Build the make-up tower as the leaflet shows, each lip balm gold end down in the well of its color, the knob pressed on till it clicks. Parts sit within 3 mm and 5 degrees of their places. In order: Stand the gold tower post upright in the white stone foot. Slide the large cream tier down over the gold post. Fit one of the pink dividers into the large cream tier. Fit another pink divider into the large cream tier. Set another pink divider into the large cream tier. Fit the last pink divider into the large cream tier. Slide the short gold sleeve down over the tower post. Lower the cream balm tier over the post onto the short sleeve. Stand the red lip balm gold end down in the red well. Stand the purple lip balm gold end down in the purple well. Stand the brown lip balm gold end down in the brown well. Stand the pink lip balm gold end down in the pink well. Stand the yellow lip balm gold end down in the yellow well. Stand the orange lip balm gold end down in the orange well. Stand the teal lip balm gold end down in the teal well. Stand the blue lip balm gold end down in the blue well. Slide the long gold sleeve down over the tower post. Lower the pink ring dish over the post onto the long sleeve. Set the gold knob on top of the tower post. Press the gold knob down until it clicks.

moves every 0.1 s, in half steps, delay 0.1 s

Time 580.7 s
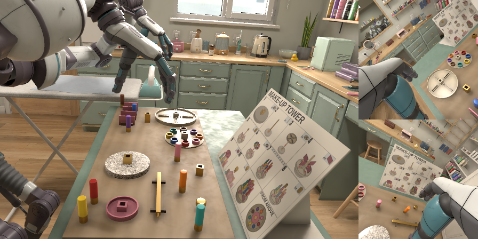C523 R483556423501600500597500477119t521486652i530630654m506630655e403535330 L476558570501600500403500523119t521514652i530370654m506370654e394578642

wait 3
L500502498500502500500
L500502496
L502504494500504500500
L502504492500504500500e506506498
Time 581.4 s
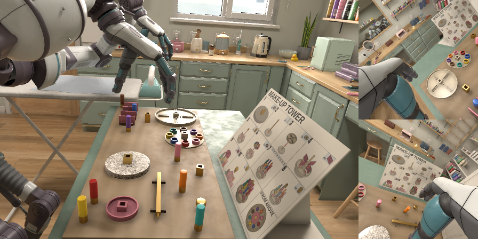C523 R483556423501600500597500477119t521486652i530630654m506630655e403535330 L476559569501600500403500524119t521514652i530370654m506370654e394578642

L502504490498506502500e510506496
L504504488498506502500e504502500
L504506488500506500500e506502498
L502508486500508500500e506506498
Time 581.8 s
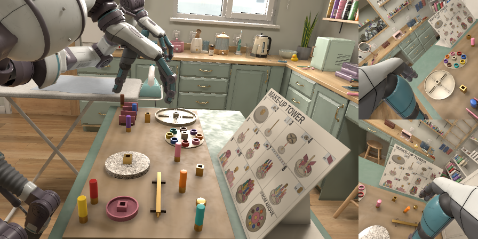C523 R483556423501600500597500477119t521486652i530630654m506630655e403535330 L476560567500600500404500528119t521514652i530370654m506370654e396579642

L502506484498510500500e508506496
L504508482498510502500e508506498
L504508482498510502500e514506494
L504508480498512502500e514504494
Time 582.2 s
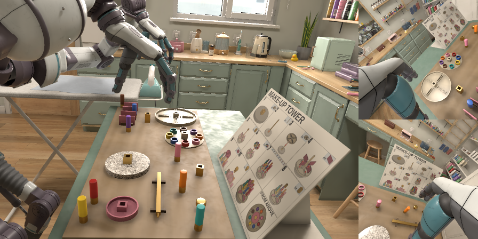C523 R483556423500600500597500477119t521486652i530630654m506630655e403535330 L477562563499600499407499536119t521514652i530370654m506370654e398580641

L504508478498514500500e512502494
L504508476498514500500e514506494
L504508474498514500500e518508492
L504508472498514500500e518506492
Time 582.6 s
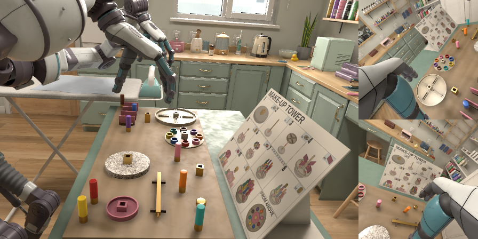C523 R483556423501600500597500477119t521486652i530630654m506630655e403535330 L478563558498600498411499545119t521514652i530370654m506370654e401581640

L504510470498514500500e514502494
L502510470498516500500e520504490
L502508468498516500500e522506490
L504506466496516500500e518502492
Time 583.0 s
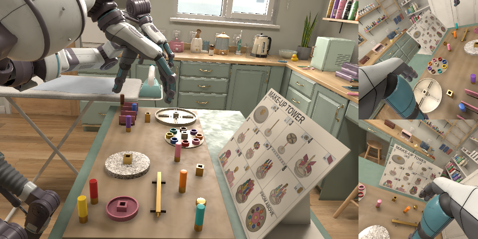C523 R483556423500600500597500477119t521486652i530630654m506630655e403536330 L478566551498600498417499555119t521514652i530370654m506370654e404581638

L504506466498516500500e522500490
L502508466498518500500e522502490
L502506464498518500500e520500492
L500504464498518500500e520498492
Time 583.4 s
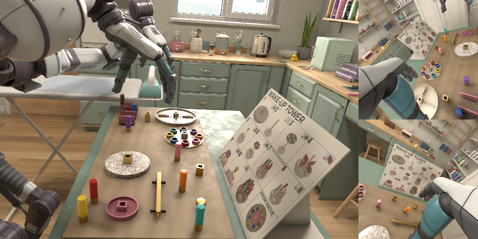C523 R483556423500600500597500477119t521486652i530630654m506630655e403535330 L479567543497600497425500566119t521514652i530370654m506370654e409580637

L500506464498518500500e520498492
L500506464498518500500e518494492
L500504464498518500500e518490492
L498504464498516500500e518488492
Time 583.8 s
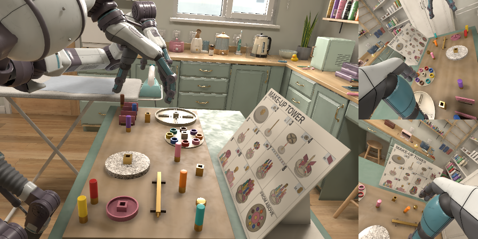C523 R483556423501600500597500477119t521486652i530630654m506630655e403535330 L479568536497600497433500575119t521514652i530370654m506370654e413580635

L498504464498516500500e518488492
L498502466498516498500e516486492
L496502466498516498500e514488494
L496504466500516500500e516484494
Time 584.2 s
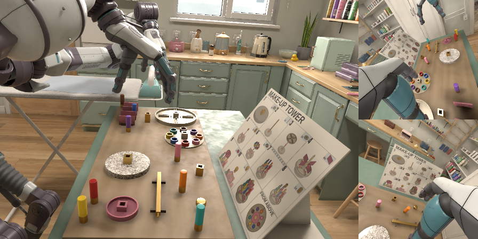C523 R483556423500600500597500477119t521486652i530630654m506630655e403535330 L479569529497600497443501582119t521514652i530370654m506370654e417577633

L496504468500516498500e516484492
L496502470498516498500e514486492
L496502472500516500500e514484494
L496502472500514500500e512476494
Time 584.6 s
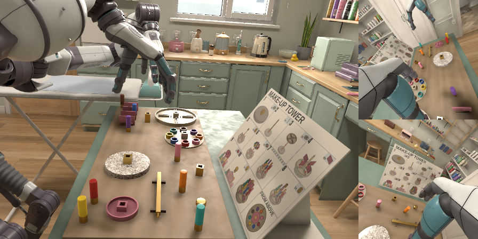C523 R483556423500600500597500477119t521486652i530630654m506630655e403535330 L478570521497600498455501589119t521514652i530370654m506370654e422573631

L496502474500512498500e510476494
L496502476500512498500e510484496
L496502478500512500500e510486496
L496502478500512500500e510480494
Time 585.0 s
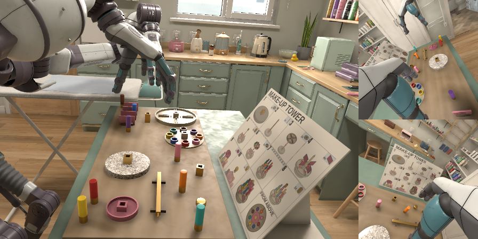C523 R483556423500600500597500477119t521486652i530630654m506630655e403536330 L477570516498600498464501593119t521514652i530370654m506370654e425569629

L496502480500510498500e506478496
L496502482500508498500e506482496
L496500484500508500500e506482496
L498500486500508500500e506484496
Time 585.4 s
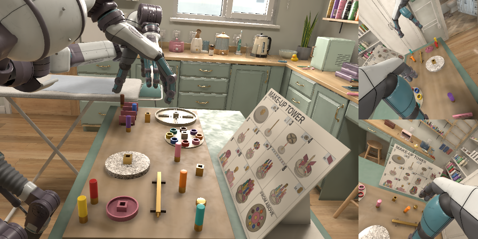C523 R483556423500600500597500477119t521486652i530630654m506630655e403535330 L476570512499600499470501595119t521514652i530370654m506370654e426566628

L498502488500508498500e504482496
L498502488500508498500e504484496
L498500490500506500500e504484496
L498502492500504500500e502488498
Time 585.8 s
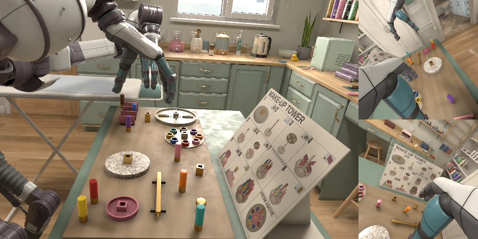C523 R483556423501600500597500477119t521486652i530630654m506630655e403535330 L476571509499600499476500597119t521514652i530370654m506370654e428561627

L498502492500504498500e502490498
L498502492500504500500e504490496
L498500494500504500500e502488498
L500500496e502490496
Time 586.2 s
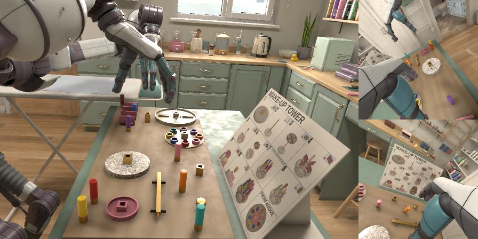C523 R483556423501600500597500477119t521486652i530630654m506630655e403535330 L476571507500600500479500598119t521514652i530370654m506370654e428559627

L498500498500502500500e500494500
L498502498500502500500e500494500
L500502498
hold
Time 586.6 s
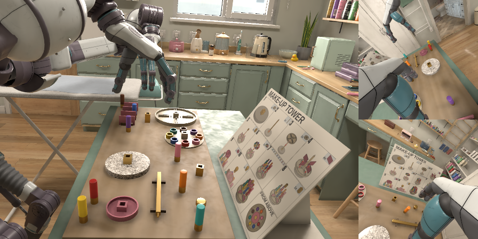C523 R483556423501600500597500477119t521486652i530630654m506630655e403536330 L476571507500600500480500598119t521514652i530370654m506370654e428558627

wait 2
Lm500501500
Li498500500m500515501
Li495500500m500553484
Li493500499m502570455
Li494500499m503556446
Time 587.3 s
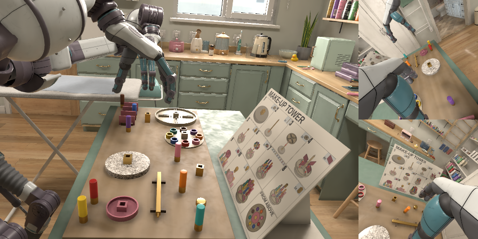C523 R483556423501600500597500477119t521486652i530630654m506630655e403536330 L476571507500600500480500598105t521514652i527371653m505406648e428558627

Lm502525459
Lm501506482
Lm500502492
Lm500500494
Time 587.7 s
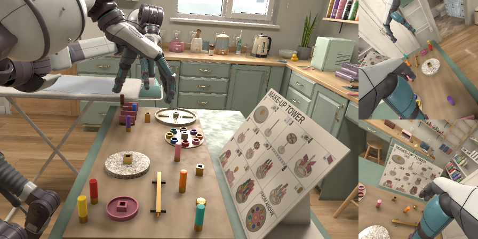C523 R483556423501600500597500477119t521486652i530630654m506630655e403536330 L476571507500600500480500598085t521514652i522371653m508446599e428558627

hold
hold
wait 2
Rm500499500
Ri498500500m500485501
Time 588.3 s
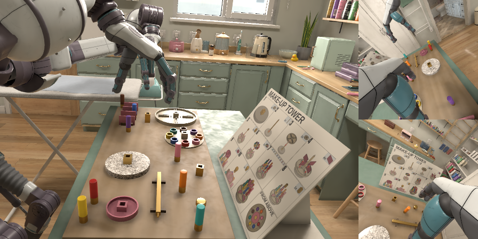C523 R483556423501600500597500477119t521486652i530630654m506630655e403536330 L476571507500600500480500598085t521514652i522371653m508446593e428558627

Ri495500500m500447484
Ri493500499m502430455
Ri494500499m503444445
Rm502475459
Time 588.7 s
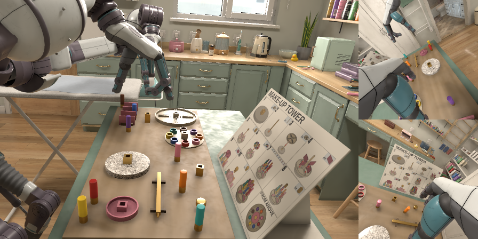C523 R483556423501600500597500477091t521486652i524629653m507567626e403536330 L476571507500600500480500598085t521514652i522371653m508446593e428558627

Rm501494482
Rm500498492
Rm500500494
hold
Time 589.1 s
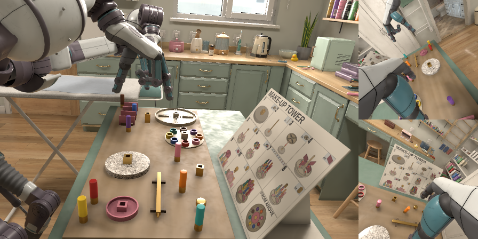C523 R483556423501600500597500477085t521486652i522629653m508554595e403536330 L476571507500600500480500598085t521514652i522371653m508446593e428558627

hold
hold
hold
R504512494502498500500t500503501i499490502 Lt500497501i499510502
R506526488506498500500t500506501i499487502 Lt500494501i499513502
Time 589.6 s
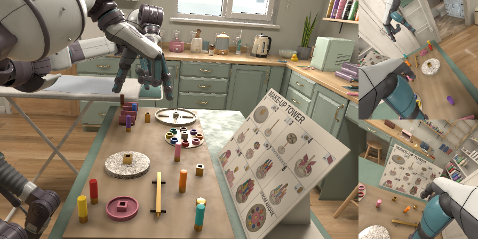C523 R483557422501600501597500478084t521487652i522627653m508554593e403536330 L476571507500600500480500598084t521513652i522373653m508446593e428558627

R508532484508498498500t500509501i500485501 Lt500491501i500515501
R508534484510496498500t500510500i500488500 Lt500490500i500512500
R510542482510496498500t500510500i500489500 Lt500490500i500511500
R512548480512496498500t500511500i500489500e472540474 Lt500489500i500511500
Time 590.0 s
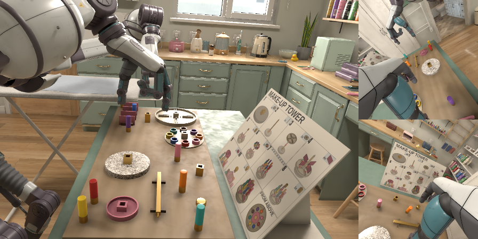C523 R485565419501600508598500480063t522499653i521609654m508554593e399544325 L476571507500600500480500598063t522501653i521390654m508446593e428558627

R514552478514494498500t500511500i500489500e466538472 Lt500489500i500511500
R514552476514494498500t500512500i500489500 Lt500488500i500511500
R514554474514496498500t500511500i500489500 Lt499489500i500511500
R514556474514496498500t500511500i501489500 Lt500489500i501511500
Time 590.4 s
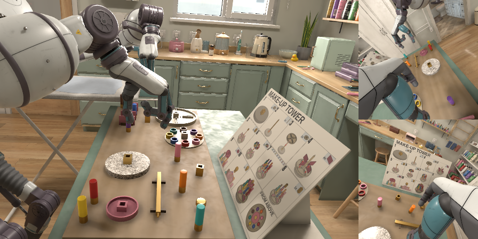C523 R488576414502598518599501484043t522512653i521596654m508554593e392553320 L476571507500600500480500598043t521488653i521404654m508446593e428558627

R514556476514494496500t500511500i501489500 Lt500489500i501510500
R514554476514494496500t500511500i501489500 Lt500490500i500504500
R514554476514494498500t500510500i500496500 Lt500490500i500504500
R514554476514496498500t499510500i500496500e466532484 Lt500501500i500501500
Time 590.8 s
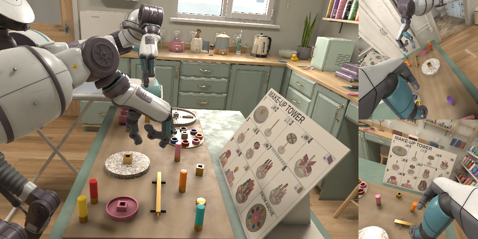C523 R492588409502596528599501489024t522525653i523584655m508554593e385563316 L476571507500600500480500598027t521476653i522412654m508446593e428558627

R514554476512496496500t500510500i500497500e464528484 Lt501491499i502513498m500500498
R514552476512496496500t500502499i500495499 Lt500501500i500501500m501500500
R514552476514496498500t502517496i503479495m500500497 Lt500496500
R514550478512496498500t500501500i500499500m501500500 Lt500493499i500503499
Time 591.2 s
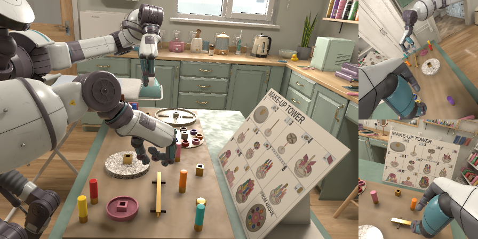C523 R495599405503593537600500492011t522534652i524577653m508554592e379569313 L476571507500600500480500598021t522473653i523416654m509446592e428558627

R510542484510496498500t500501501m500500501 Lt501477495i503521494m500500497
R506534490t500504500i500499500m500500501 Lt500499500i500498500m499500500
R504528494504498500500t499498501i499504501m500500501 Li499491502
R502524496
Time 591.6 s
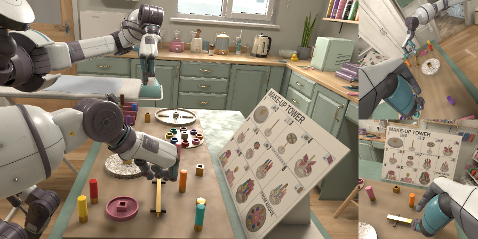C523 R496607402503591541600500494006t522539652i524575653m508554593e376573312 L476571507500600500480500598006t522461651i524424652m509446591e428558627

R502516498502500498500t499496501
R500506498
R500500500500500500500
hold
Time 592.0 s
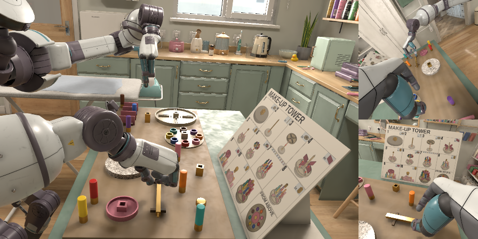C523 R497609402503590542600499494011t521536653i523580655m509554593e375575312 L476571507500600500480500598020t522470653i523414655m508446593e428558627

L500500500
hold
R500504498
R500520500e496500498
R502538500t500502500i500499500
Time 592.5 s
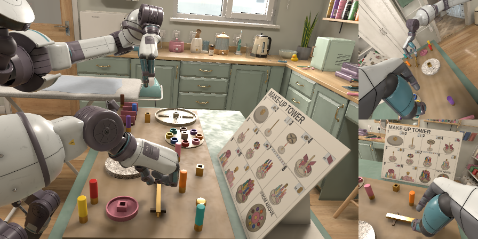C523 R497610402503591542600500495011t521536653i523580655m509554593e375575312 L476571507500600500480500598020t521470653i523414655m508446593e428558627

R502544500t500506500i500496500
R502542500
R502526500t500505500i500495500
Rt500504500i500495500
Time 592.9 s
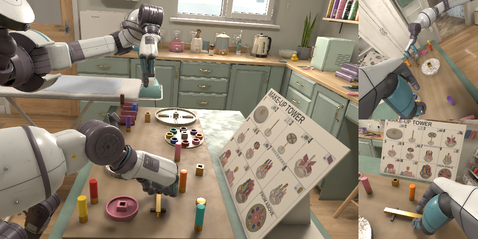C523 R497618402503591542600500495006t521540653i523577655m509554593e375577312 L476571507500600500480500598020t521470653i523414655m508446593e428558627

Rt500504500i500495500
R498500500t500504500i501495500
Rt500501500i500499500
Rt501506498i501493498m500500498
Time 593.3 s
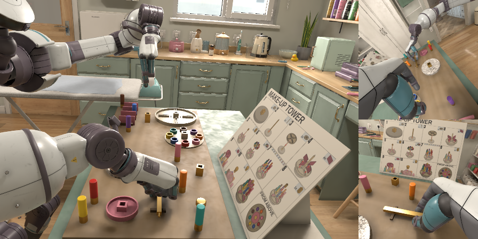C523 R497619402503591542600500495000t521543654i524573655m509554593e375578312 L476571507500600500480500598020t521470653i523414655m508446593e428558627

Rt501512496i502488496m500499496
Rt502516494i503484494
Rm500500496
R500498500t502516495i503484494m500500496
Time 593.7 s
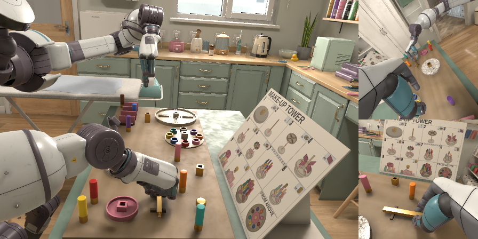C523 R497619402503591542600500495000t521545653i525571655m509554589e375578312 L476571507500600500480500598020t521470653i523414655m508446593e428558627

R500484500m500500496
R500470500m500500496
R500464500
R502468500m500500496
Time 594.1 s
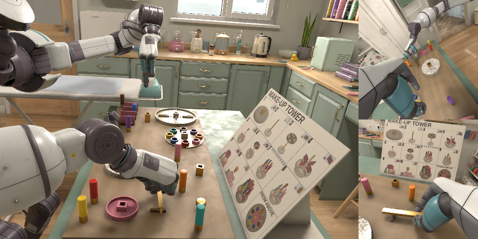C523 R497615402503591542600500494000t521545653i525571655m509554584e375576312 L476571507500600500480500598020t521470653i523414655m508446593e428558627

R502480500
Rm500500496
hold
hold
Rm500502499
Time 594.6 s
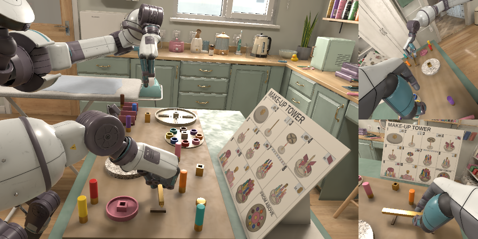C523 R497612402503591542600500495000t521545653i525571655m509555579e375576312 L476571507500600500480500598020t521470653i523414655m508446593e428558627

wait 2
R498472502e502486500
R496446506496500500500e510472502
R488430520480500498500e524460506
R478432536466502498500e546454516
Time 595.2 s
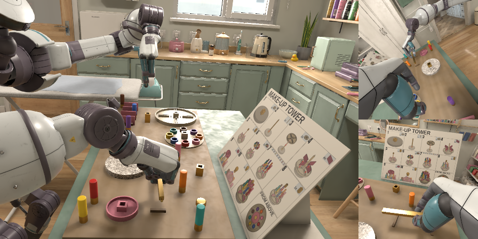C523 R497606402503591541600499494000t521545653i525571655m509556579e376573312 L476571506500600500480500598020t521470653i523414655m508446593e428557627

R472446550454502496500e558450522 L500500502500502500500
R470466554448502496500
R468476556446502498500
R468480556446504498500
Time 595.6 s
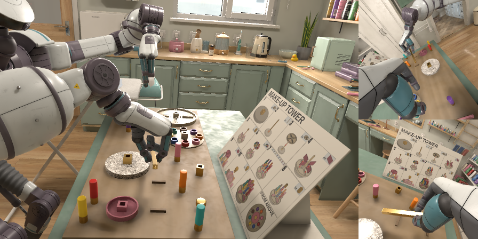C523 R491595411507600507600494494000t521545653i525571655m509556579e392561319 L475571507500600500481500598020t521470653i523414655m508446593e428557627

R468478556444504498500e597434565
R468478556444502498500t504516495
R468478558444502498500
R468480558446504496500e593416601
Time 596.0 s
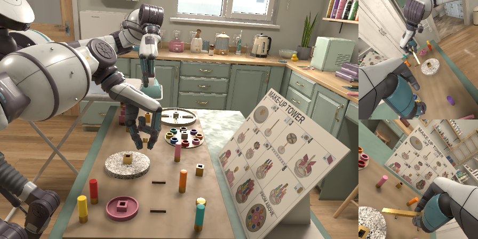C523 R483590421509594467599489495000t522545653i525571655m509556579e413548335 L476571507500600500481500598020t521470653i523414655m508446593e428557627

R468482556446504496500e579382615
R468482554446504498500e567368629
R470484552448504498500e557380634
R472486548452502498500e535370642
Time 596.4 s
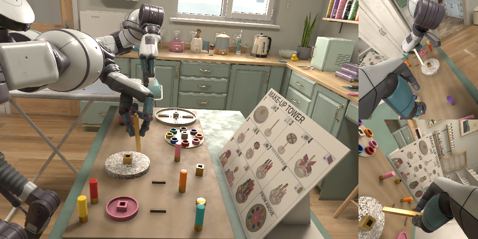C523 R477586432511574434599484498000t522545653i525571655m509556579e427522360 L476571507500600500481500598020t521470653i523414655m508446593e428557627

R474488544456502498500e515362656
R474484542458504498500e499366670
R478496534466504498500e497406648
R486512520478502500500e503458594
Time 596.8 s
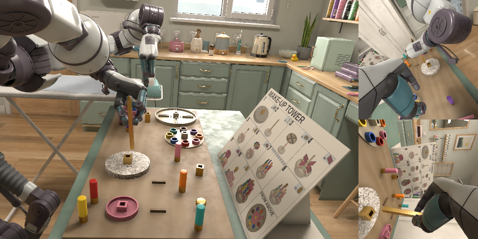C523 R471583439511551415598481501000t522545653i525571655m509556579e429500386 L476571507500600500481500598020t521470653i523414655m508446593e428558626

R494524506e508494546
R500524498e508506518
R500514498500500500500
hold
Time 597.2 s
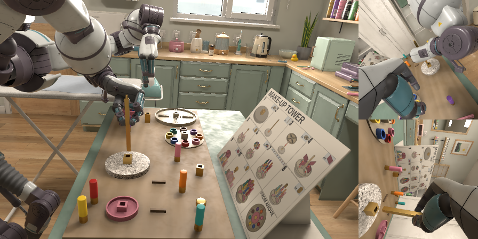C523 R470587441510542410598481502000t522545653i525571655m509556579e430496400 L476571506500600500481500598020t521470653i523414655m508446593e428557627

hold
R500500502
hold
hold
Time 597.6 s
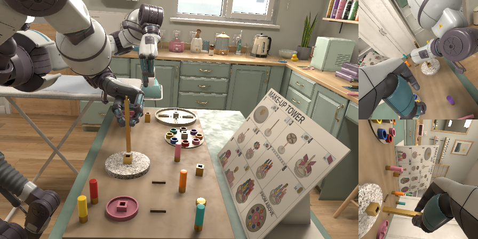C523 R469587442510542410598481502000t522545653i525571655m509556579e430496401 L475571507500600500481500598020t521470653i523414655m508446593e428558627

hold
R500500500
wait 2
R500508500498496504500
R498516500496494508500
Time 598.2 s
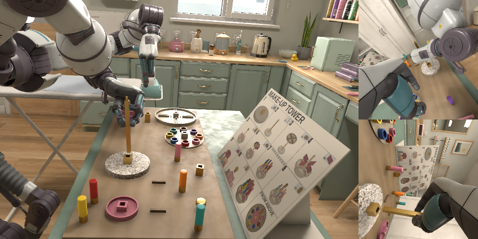C523 R470588441511542410598482504000t522545653i525571655m509556579e430496400 L476571507500600500481500598020t521470653i523414655m508446593e428558627

R498512500
R500504500500498502500
hold
hold
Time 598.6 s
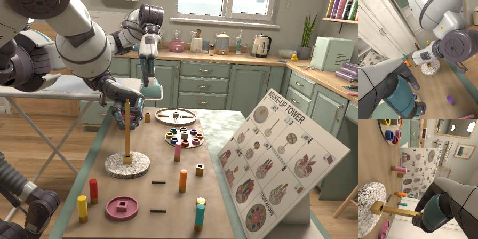C523 R469589441512541410599485506000t522545653i525571655m509556579e431497400 L476571507500600500481500598020t521470653i523414655m508446593e428558627

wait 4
R502502502
R502504502
R500506500
R500510500
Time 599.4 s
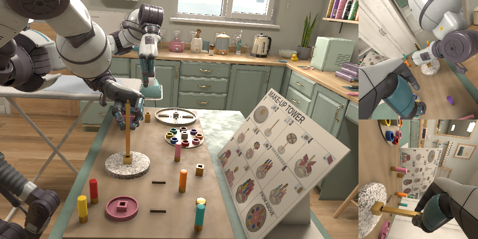C523 R470590442512541410599485506000t522545653i525571655m509556579e431497401 L476571507500600500481500598020t521470653i523414655m508446593e428558627

R500512500
hold
hold
hold
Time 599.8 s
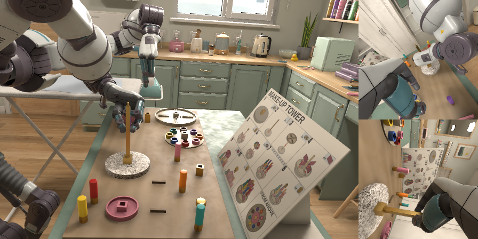C523 R470592442512541410599485506000t522545653i525571655m509556579e432498401 L476571507500600500481500598020t521470653i523414655m508446593e428558627

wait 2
R500508500
R498518500t502512496i501488496
R498522500t501504499i500496499
R500518500500500498500t500499500i500501500
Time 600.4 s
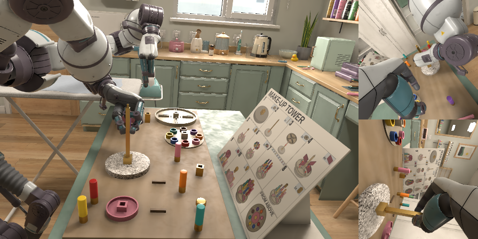C523 R469594442512541410599485506000t522545653i525571655m509556579e434501402 L476571507500600500481500598020t521470653i523414655m508446593e428558627

R500510500
Rt500499500i500501500
hold
Rt500497500i500503500
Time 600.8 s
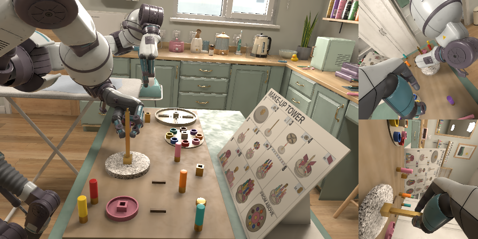C523 R469596442512541410599484506002t522543653i525573655m509556579e435502402 L476571507500600500481500598020t521470653i523414655m508446593e428558627

Rt500493500i499507500m500499504
Rt500492500i499508500m500500507
Rt500495500i499505500m500500507
Ri499502500m500500508
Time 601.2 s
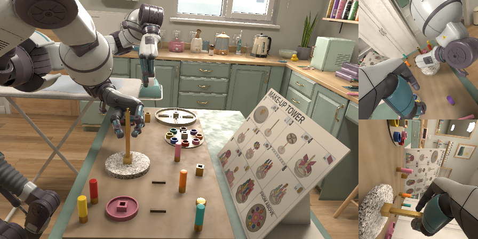C523 R469596442512541410599484506012t522535653i524581655m509555585e435502402 L476571507500600500481500598020t521470653i523414655m508446593e428558627

Rm500500503
Rm500500503
Rm500500503
hold
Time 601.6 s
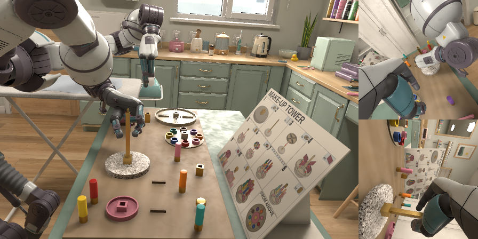C523 R469596442512541410599484506013t522535653i523581655m509555590e435502402 L476571507500600500481500598020t521470653i523414655m508446593e428558627

hold
Rm500499502
hold
hold
